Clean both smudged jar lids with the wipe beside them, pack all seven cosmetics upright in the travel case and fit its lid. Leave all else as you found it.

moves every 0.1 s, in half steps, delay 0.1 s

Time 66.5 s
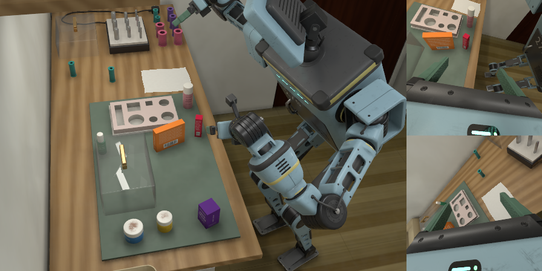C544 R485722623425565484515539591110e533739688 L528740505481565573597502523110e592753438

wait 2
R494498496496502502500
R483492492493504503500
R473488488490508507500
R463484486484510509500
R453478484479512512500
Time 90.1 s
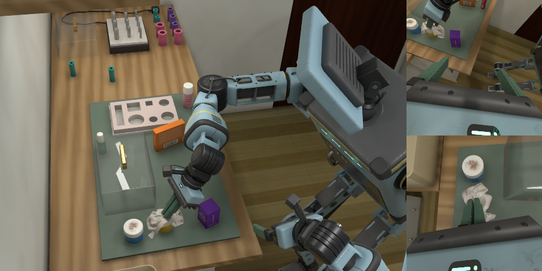C544 R485774446448582475455499589003e517734537 L556740420469565569592502539110e630753365

R483504510
R477504504
R480504494
R486504484
R495504480
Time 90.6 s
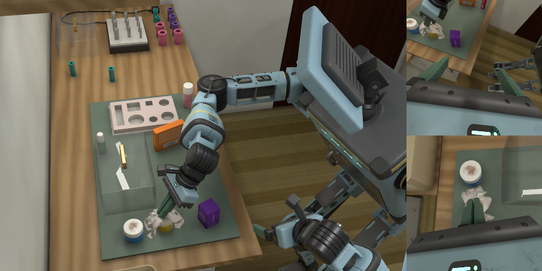C544 R481774445449582475455499589003e517734536 L556740420469565569592502539110e630753365

R507504481
R516504486500500500500
R520504495
R519504507
R512504517
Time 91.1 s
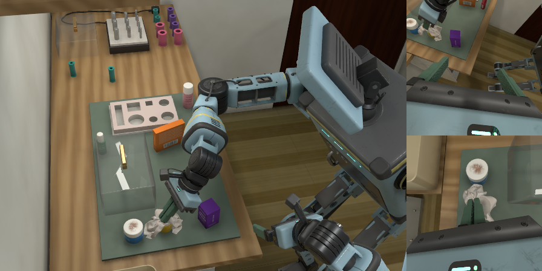C544 R484774443448582475455499589003e518734534 L556740420469565569592502539110e630753365

R505504522
R494504520
R482504515
R478504505
R480504494
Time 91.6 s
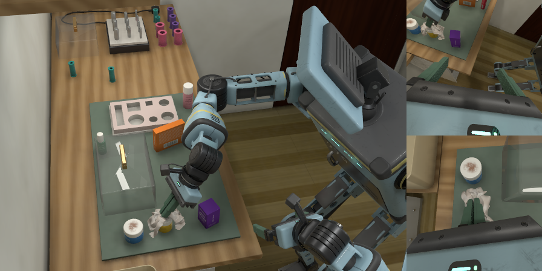C544 R482774447448582474455499589003e517735538 L556740420469565569592502539110e630753365

R486504484
R495504480
R507504481e503492483
R516504486
R520504495
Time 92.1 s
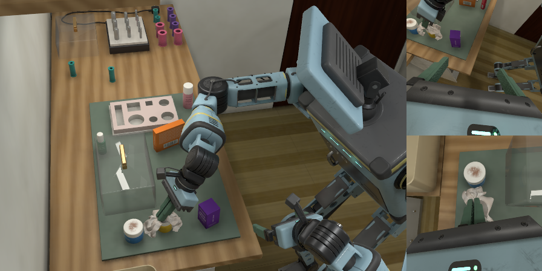C544 R482774443448582475455499589003e518733534 L556739420469565569592502539110e630753365

R520504506
R514504516
R504504523
R492504521
R482504515
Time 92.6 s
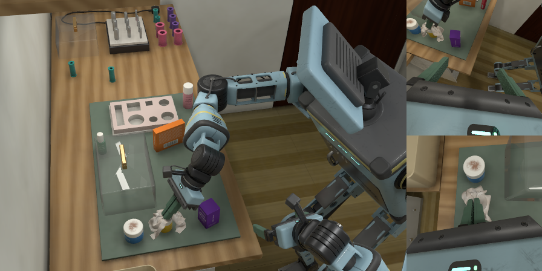C544 R484774446448582474455499589003e517734538 L556740420469565569592502539110e630753365

R480504505
R480504494
R486504484
R494500481
R498484486
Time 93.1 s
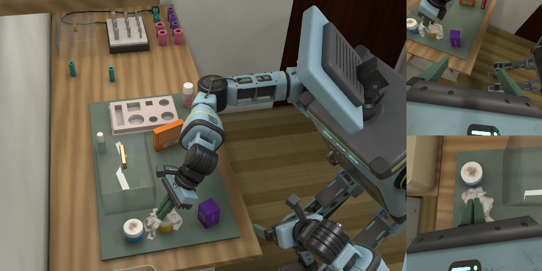C544 R480774444449582475455499589003e517734535 L556740420469565569592502539110e630753365

R499462494
R493434499501502497500
R484422499503506492500
R480432496506506489500
R482454495507506490500
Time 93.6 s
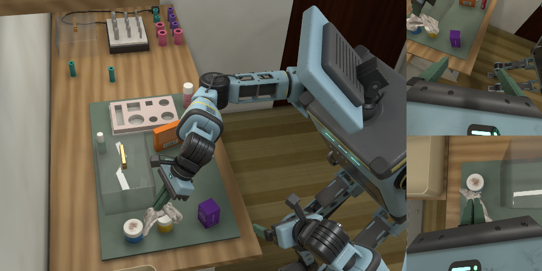C544 R478759443452585478458499591003e518726530 L556739420469565569592502539110e630753365

R488474499504504494500
hold
hold
hold
hold
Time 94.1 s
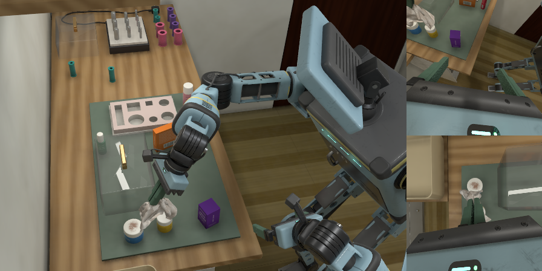C544 R476755443454587481459499591003e519724528 L556740420469565569592502539110e630753365

hold
hold
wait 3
R486510493
R472522486
R459536482
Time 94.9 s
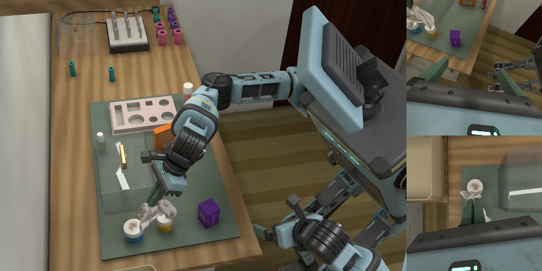C544 R473758442454587481459499591003e520725526 L556740420469565569592502539110e630753365

R451546479
R456554481
R467556486
R481552493
R492542497
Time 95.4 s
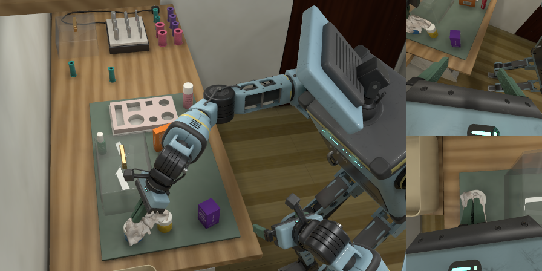C544 R464771438454587481459499591003e522731518 L556740420469565569592502539110e630753365

R500528500
R500516500
R500508500
R500504500
hold
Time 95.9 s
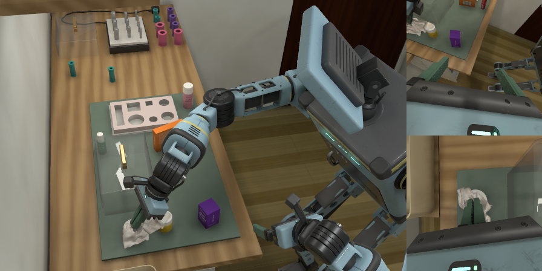C544 R464775438454587480459499591003e522733518 L556740420469565569592502539110e630753365

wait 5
R490504507
R479504512
R475504507
R475504494
R483504481
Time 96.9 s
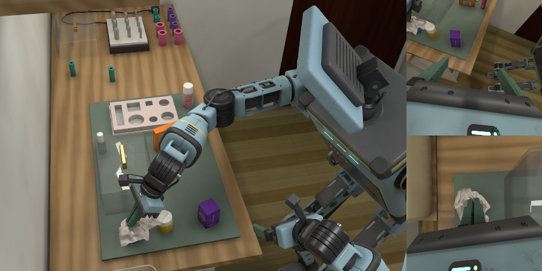C544 R459775439454587480459499591003e523732516 L556740421469565569592502539110e630753365

R493504475
R507504477
R519504483
R525504493
R525504506
